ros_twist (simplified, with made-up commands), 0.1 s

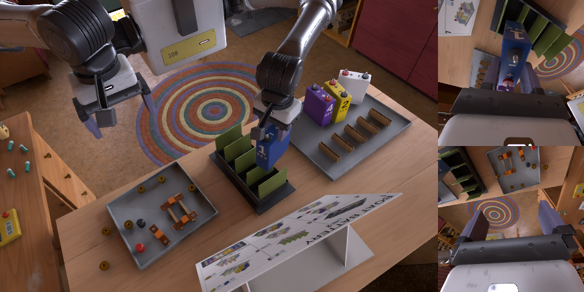R 525 -304 425, 0 0 -100, 0 -100 0, 94. L 585 4 244, -1 0 -100, -94 -35 1, 40. Base. Camera 954 -295 799, -57 23 -79, 48 87 -10

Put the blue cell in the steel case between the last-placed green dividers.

right_twist: {linear: {x: 0.000, y: 0.000, z: 0.000}, angular: {x: 0.00, y: 0.00, z: 0.00}}
right_gripper: {position: 0.094}
left_twist: {linear: {x: 0.052, y: -0.084, z: -0.017}, angular: {x: 0.03, y: -0.03, z: -0.68}}
left_gripper: {position: 0.030}
cmd_vel: {linear: {x: 0.000, y: 0.000}, angular: {z: 0.00}}
